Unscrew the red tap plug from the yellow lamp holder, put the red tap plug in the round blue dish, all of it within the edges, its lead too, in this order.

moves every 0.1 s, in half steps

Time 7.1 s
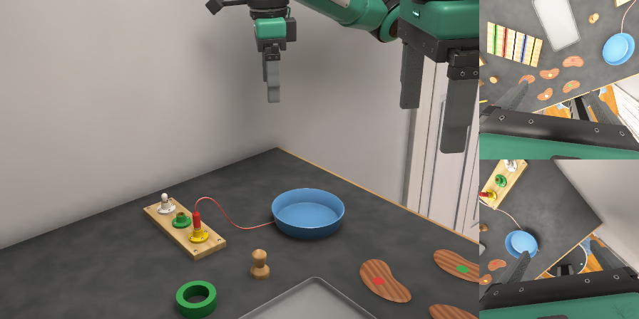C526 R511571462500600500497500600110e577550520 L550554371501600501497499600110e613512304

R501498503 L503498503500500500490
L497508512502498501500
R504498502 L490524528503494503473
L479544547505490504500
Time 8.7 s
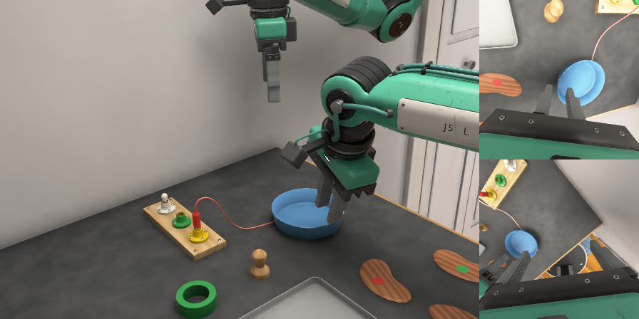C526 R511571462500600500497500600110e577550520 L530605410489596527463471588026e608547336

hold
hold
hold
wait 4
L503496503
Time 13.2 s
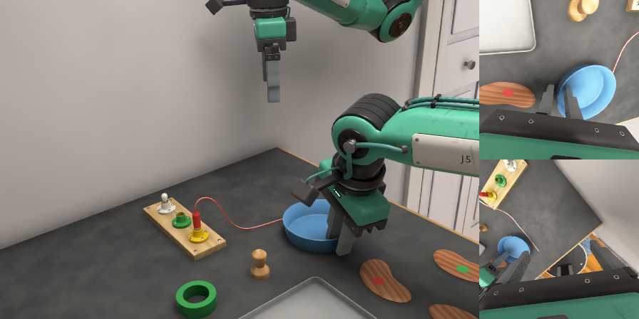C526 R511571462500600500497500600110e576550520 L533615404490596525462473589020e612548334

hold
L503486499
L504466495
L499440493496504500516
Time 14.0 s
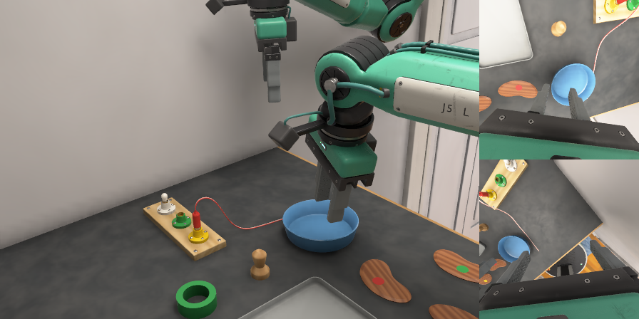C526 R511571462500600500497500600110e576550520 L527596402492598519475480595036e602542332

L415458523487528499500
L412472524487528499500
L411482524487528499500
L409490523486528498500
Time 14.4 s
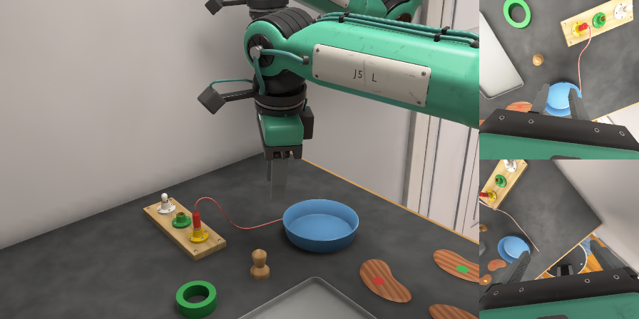C526 R511571462500600500497500600110e576550520 L508590407496599511495489599036e584538343

L406494524486528498500
L406502524487528499500
L408508525487528499500
L420512521490522498500
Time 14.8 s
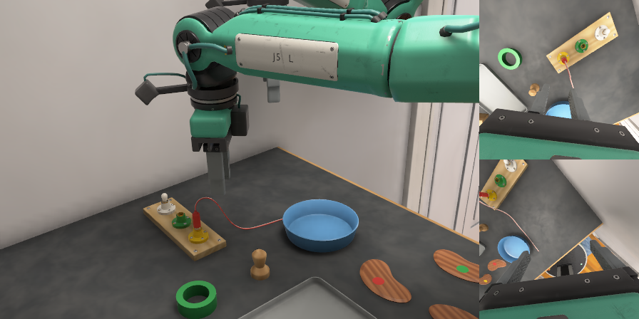C526 R511571462500600500497500600110e577550520 L488591411500600502516498599036e567530359

L438514516494514499500
L464512508
hold
L500500500
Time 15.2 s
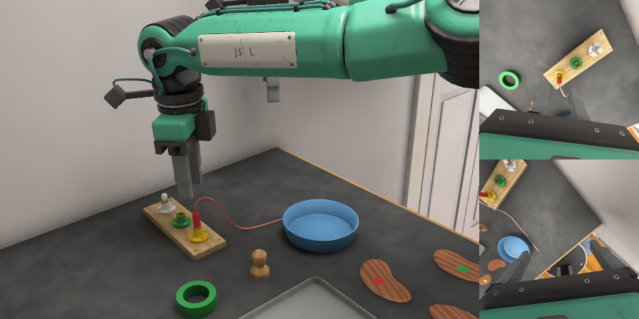C526 R511571462500600500497500600110e577550520 L479593413501600500522500598036e560526369

hold
hold
L504516502500500500497
L504532502
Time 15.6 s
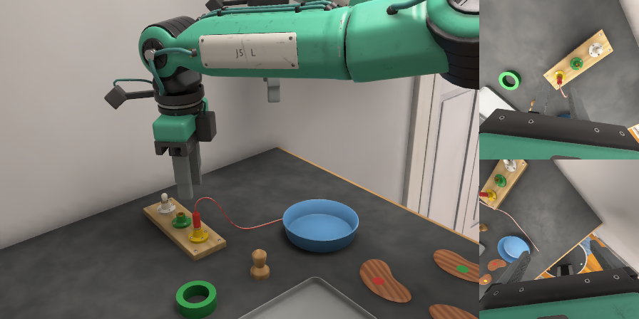C526 R511571462500600500497500600110e577550520 L479595413500600500522500598033e560527370

L504542502
L504542502499500502495
L506544501
L504540500
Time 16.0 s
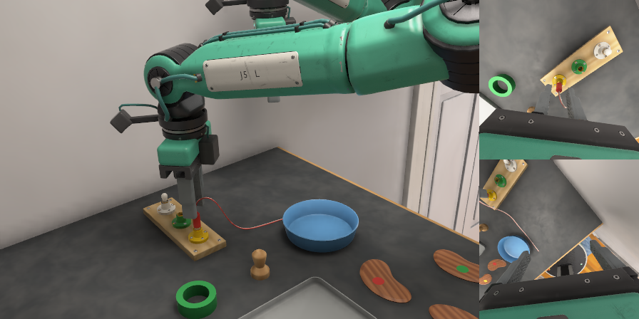C526 R511571462500600500497500600110e577550520 L479604413500600499522501598028e561529374

L502532501
L502520501
L504510500
hold
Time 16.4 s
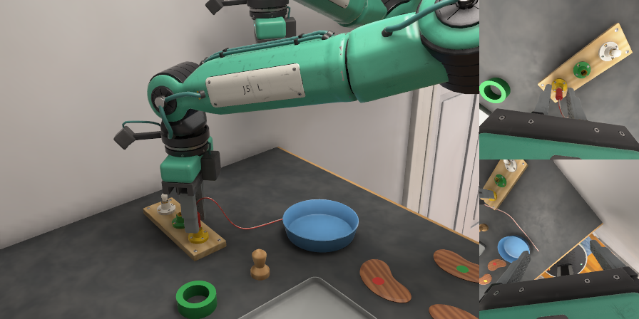C526 R511571462500600500497500600110e577550520 L479610413500600499522501598028e561530376

hold
L502496501500500500481
hold
hold
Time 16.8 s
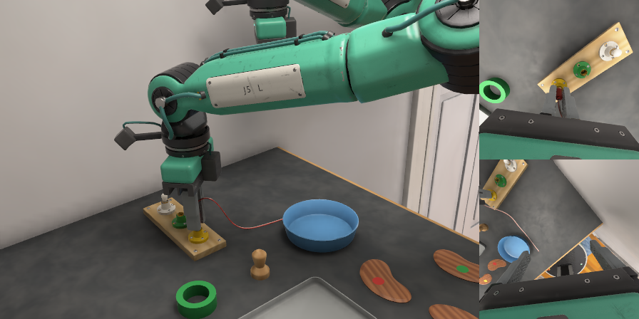C526 R511571462500600500497500600110e577550520 L479610413500600499522501598012e561530376

hold
hold
L502496501500500500497
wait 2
L502496501500458500500e497494507
L502496501502414501500
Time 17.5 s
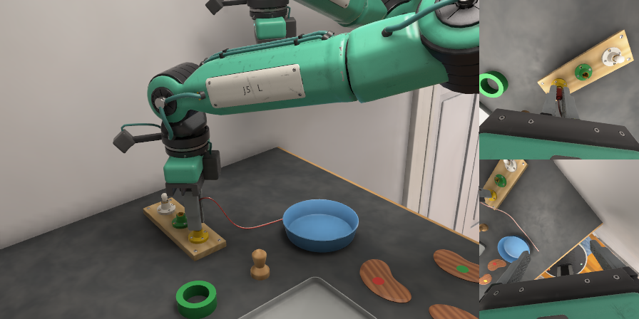C526 R511571462500600500497500600110e577550520 L479610413500600500502500600011e561530376

L502496501499394502500
L502496501499392502500
L502496501499392502500
L502498501499394502500
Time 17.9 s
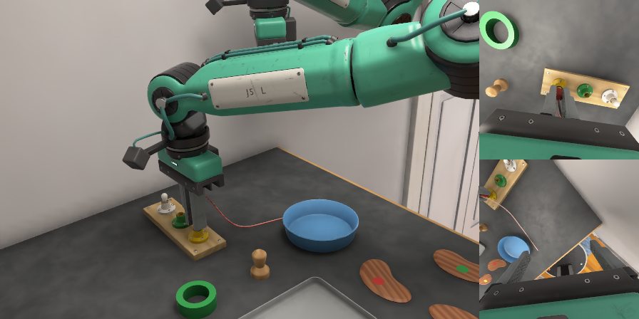C526 R511571462500600500497500600110e577550520 L479610413500600500431501572011e563532378

L502498501499394502500e500502515
L501498503501394503500
L501498503501394503500
L501498503499394502500
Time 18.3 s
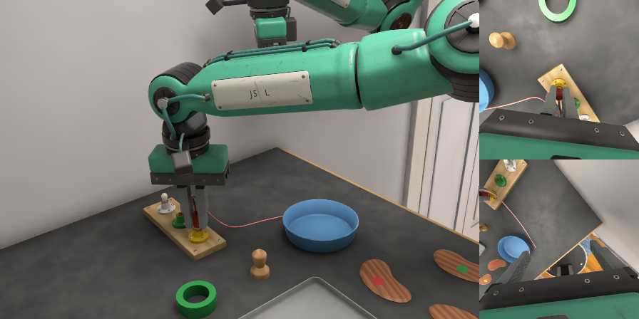C526 R511571462500600500497500600110e577550520 L479610413500600500400500504011e564535380

L501498503500392500500
L501498503501400503510
L499498502499436502500
L502498501
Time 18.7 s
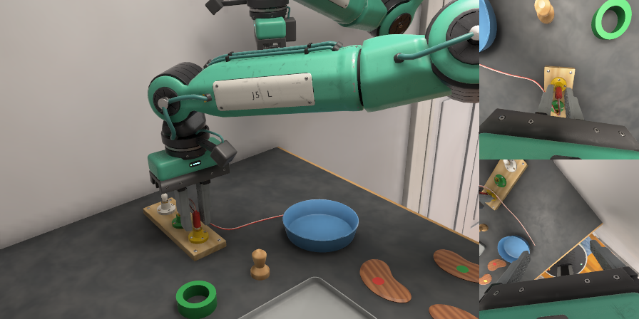C526 R511571462500600500497500600110e577550520 L479610413500600500414500449021e566537383

L503496499500496500500
L504496500500508500500
L504498500500546500500e490488493
L502498501500586500500
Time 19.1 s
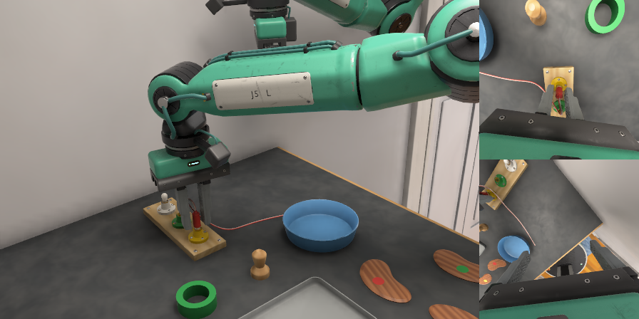C526 R511571462500600500497500600110e577550520 L479610413500600499405500468021e565536382

L501498498500608500500
L503498499500612500500
L503496499500612500500
L504496502501612498500
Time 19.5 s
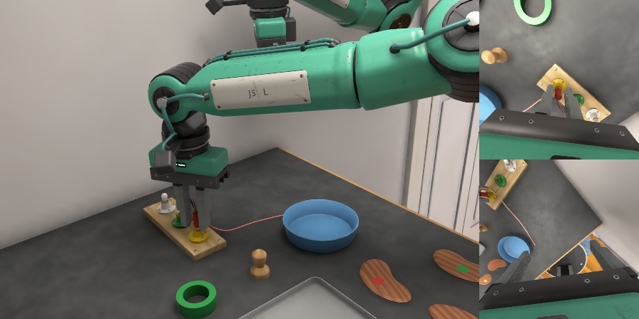C526 R511571462500600500497500600110e576550520 L479609413500600500412500547021e564534379

L504496502501612498500e485478495
L503498499500612500500
L501498498500612500500
L502498501501612498500
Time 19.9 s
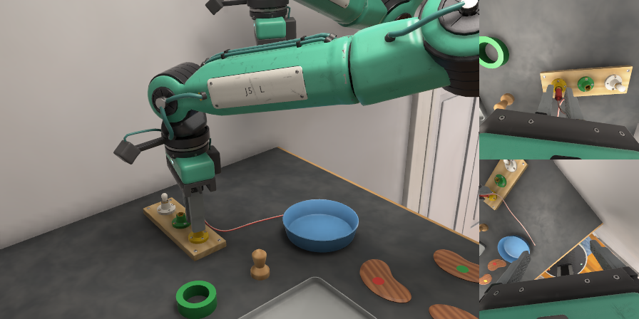C526 R511571462500600500497500600110e577550520 L479610413500600500474500596021e562531377

L504496502500612500500
L504496500500612500500
L503496499498612499500
L503496499498612499500e486480502
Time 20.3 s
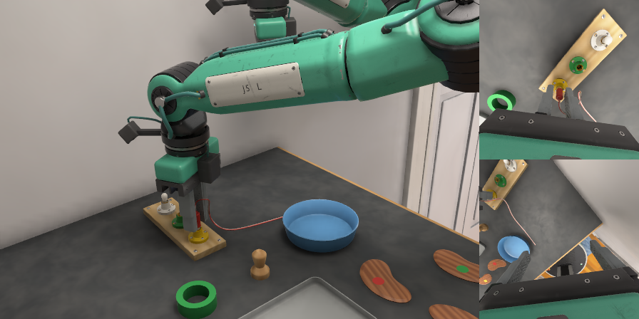C526 R511571462500600500497500600110e577550520 L479609413500600500552500585021e561529375

L504498502500612500500
L503498499501612498500
L502498501501612498500
L502496501500606500500
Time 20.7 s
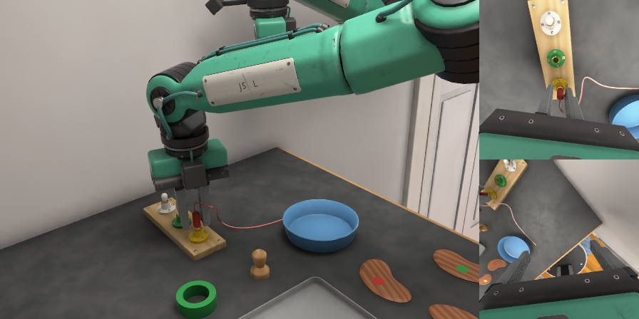C526 R511571462500600500497500600110e577550520 L479610413500600500598500521021e559526374

L504496502500568500500
L504498502500526500500
hold
L504498500500500500488
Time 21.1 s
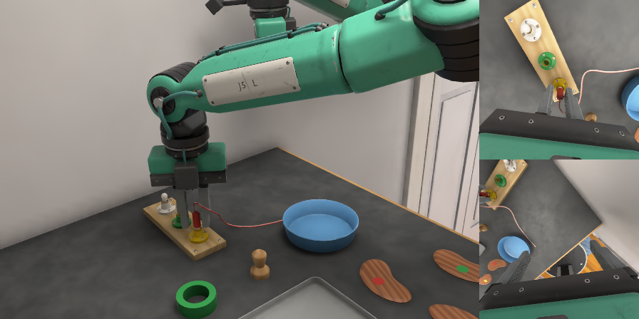C526 R511571462500600500497500600110e577550520 L479610413500600500600500500021e559526374

hold
hold
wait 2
L500496500499500502497
hold
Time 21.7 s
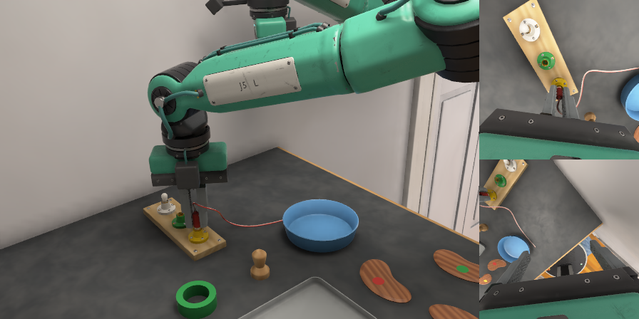C526 R511571462500600500497500600110e577550520 L479610413500600500600500500011e559526374

hold
L500498500500454500500
L500498500500408500500e498502514
L500498500499388502500
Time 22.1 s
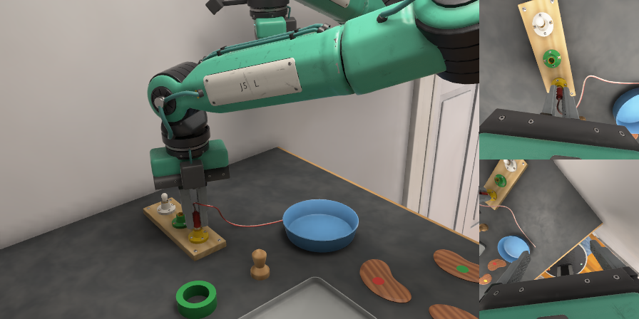C526 R511571462500600500497500600110e577550520 L479609413501600500595499531011e559527374

L500498500499386502500
L500498500499386502500
L500498500499386502500
L500498500499386502500e503504512
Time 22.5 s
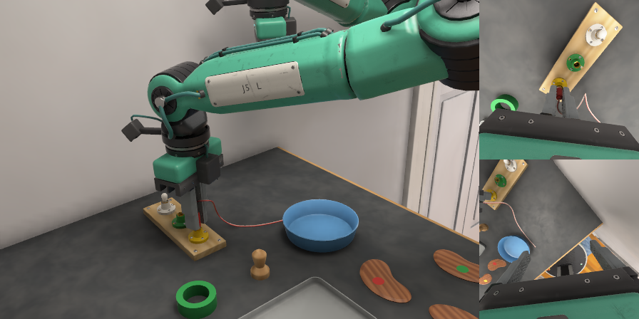C526 R511571462500600500497500600110e577550520 L479609413501600500543500590011e561529376

L500498500501386503500
L500498500501386503500
L500498500499386502500
L500498500499386502500
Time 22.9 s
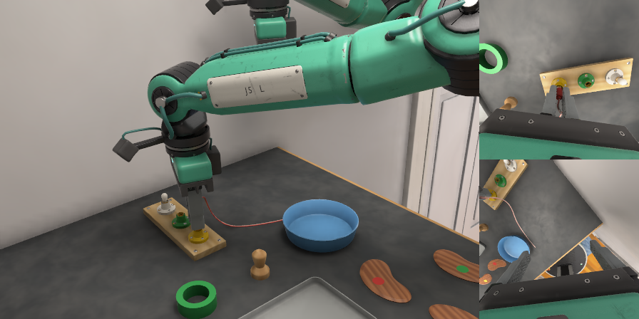C526 R511571462500600500497500600110e577550520 L479609413501600500464500593011e562531377

L502498501499386502500
L502498501499386502500e502504514
L502498501499386502500
L502498501499386502500
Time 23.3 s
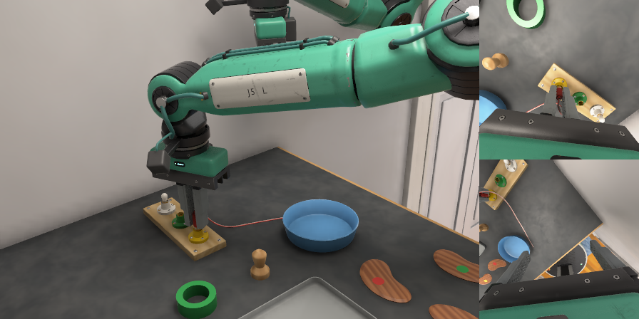C526 R511571462500600500497500600110e577550520 L479609413501600500407501537011e564533379

L500498500499386502500
L500498500499386502500
L500498500499394502510
L500498500499432502500
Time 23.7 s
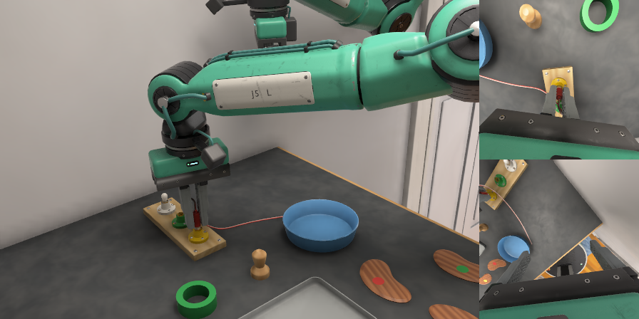C526 R511571462500600500497500600110e577550520 L479609413501600500409500459017e565536383

L502498501
hold
L504496500500508500500
L503496499500544500500e489486495
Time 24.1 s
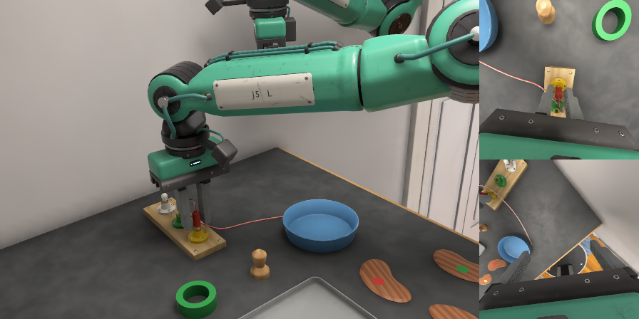C526 R511571462500600500497500600110e577550520 L479609413500600500413500450021e566537383

L502498501500586500500
L500498500500608500500
L503498499500612500500
L503496499500612500500
